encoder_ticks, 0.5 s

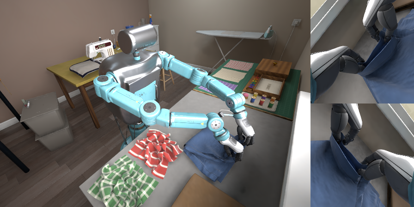R joints 90 -2 -78 35 52 -54 35, 734 -30 814, -1 0 -100, 99 15 -1, 0, tips 18 49 121, 22 61 126, 4 55 124. L joints 89 6 -74 35 66 -50 8, 747 93 816, 0 0 -100, -93 36 0, 0, tips 13 -49 123, 22 -60 125, 4 -61 124. Torso joints 203. Base. Camera 780 -563 1461, -57 58 -58, 75 66 -7
3067,2027,1165,2449,2643,1428,2441,0,18,49,121,22,61,126,4,55,124,3064,2122,1202,2446,2798,1477,2140,0,13,-49,123,22,-60,125,4,-61,124,203,0,0,2048

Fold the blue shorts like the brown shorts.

3078,2017,1124,2423,2674,1448,2446,0,21,78,103,19,30,111,5,45,119,3064,2097,1209,2393,2811,1493,2098,0,21,-85,101,20,-34,113,4,-48,118,203,0,0,2048
